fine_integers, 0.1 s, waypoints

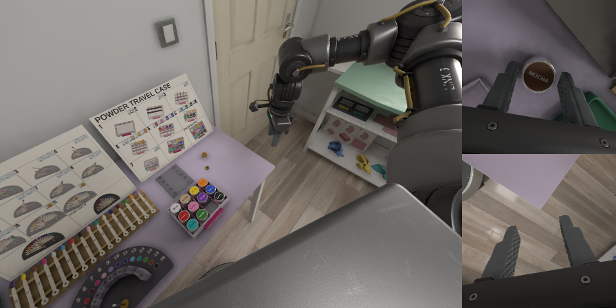R 480 -361 182, 0 0 -100, 94 -33 0, 46. L 469 658 45, 20 -13 -97, -54 -84 0, 46. Base. Camera 119 -31 670, 57 -25 -78, -41 -91 0
47951,-36093,18207,25632,18161,22,4613,46883,65827,4514,29274,-8572,3608,4598,0,0,0

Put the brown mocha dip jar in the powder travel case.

47962,-36077,18185,25549,18298,-4,4713,46805,65875,3691,29400,-8398,3613,2798,11,0,10
